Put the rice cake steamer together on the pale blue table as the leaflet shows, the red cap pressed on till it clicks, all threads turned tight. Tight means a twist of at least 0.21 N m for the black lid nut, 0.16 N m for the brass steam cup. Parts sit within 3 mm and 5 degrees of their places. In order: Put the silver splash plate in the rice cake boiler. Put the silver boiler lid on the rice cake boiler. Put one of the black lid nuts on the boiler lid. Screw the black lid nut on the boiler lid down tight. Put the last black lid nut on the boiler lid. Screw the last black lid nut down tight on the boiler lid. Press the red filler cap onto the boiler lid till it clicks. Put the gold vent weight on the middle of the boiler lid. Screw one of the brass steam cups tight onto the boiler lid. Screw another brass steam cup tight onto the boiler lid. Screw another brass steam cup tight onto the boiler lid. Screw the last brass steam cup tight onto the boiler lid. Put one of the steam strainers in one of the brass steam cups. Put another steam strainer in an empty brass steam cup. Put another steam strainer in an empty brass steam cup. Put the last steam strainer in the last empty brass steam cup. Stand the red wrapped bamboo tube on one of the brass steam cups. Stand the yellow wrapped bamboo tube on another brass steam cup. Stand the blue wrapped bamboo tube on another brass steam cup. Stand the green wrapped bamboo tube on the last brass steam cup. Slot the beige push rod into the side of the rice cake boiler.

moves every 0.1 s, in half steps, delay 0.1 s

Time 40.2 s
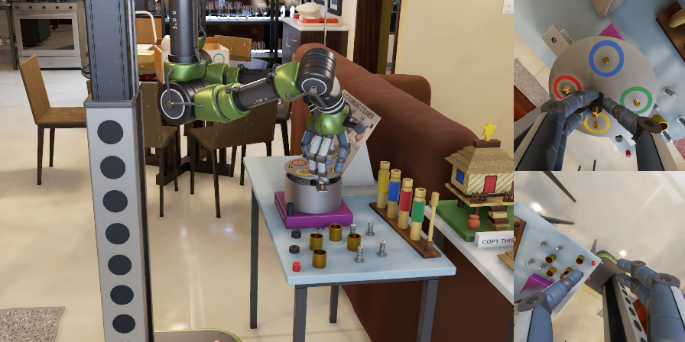C520 R541609553500600500437500423050t500466645i512533647m488533647e459578582 L544640662490599507582512444004t500512645i512490646m488491646e451578690

hold
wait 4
L498498502498500500500
L496500501
L496504501
L498504502i500509495m500507497
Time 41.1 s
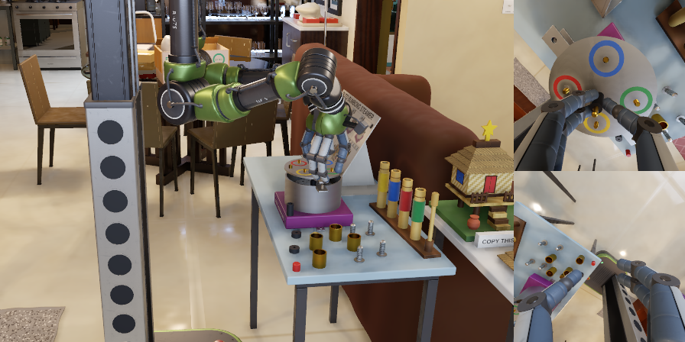C520 R541609553500600500437500423050t500466645i512533647m488533647e459578582 L544640662490599506582512444004t500512645i512490646m488491646e451578690

L498504502
L498504500
L498508500
L498498500
hold
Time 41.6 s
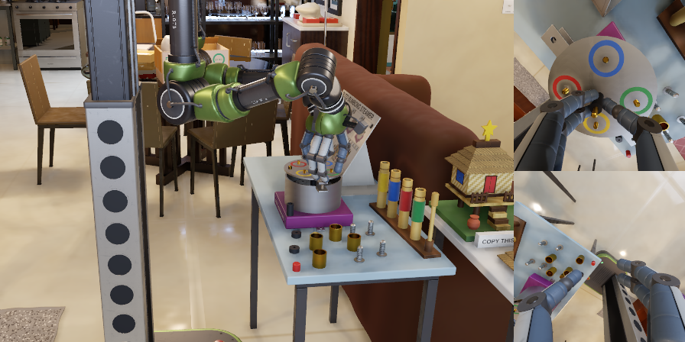C520 R541609553500600500437500423050t500466645i512533647m488533647e459578582 L544641662491599506582511444004t500511644i512490645m488491646e451578690

hold
hold
hold
hold
hold
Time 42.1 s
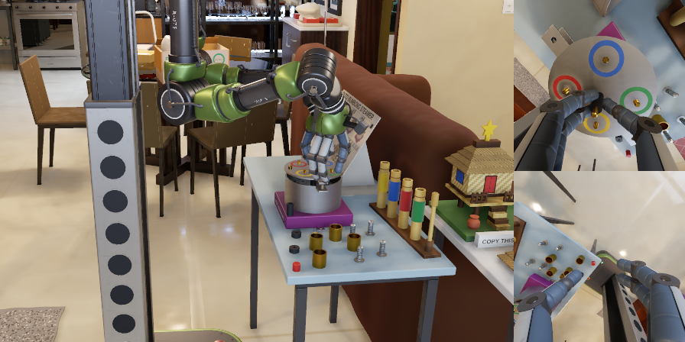C520 R541609553500600500437500423050t500466645i512533647m488533647e459578582 L544641662490599506582512444004t500512644i512490645m488491646e451578690

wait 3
L498492502
L498490502
L498488502
hold
L498494500
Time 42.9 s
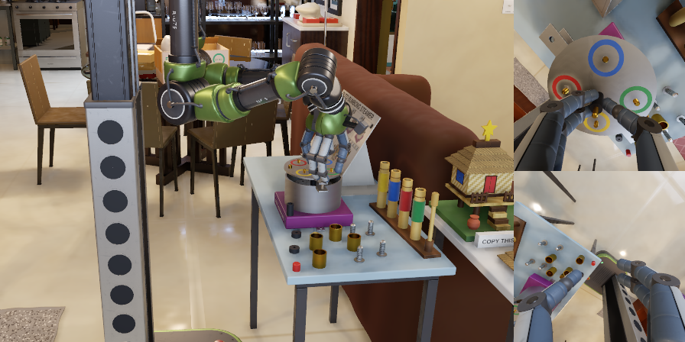C520 R541609553500600500437500423050t500466645i512533647m488533647e459578582 L543640662490599506582512444004t500512645i512490645m488491646e451578691

hold
hold
hold
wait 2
L500498502498502500500
L501498504494502499500
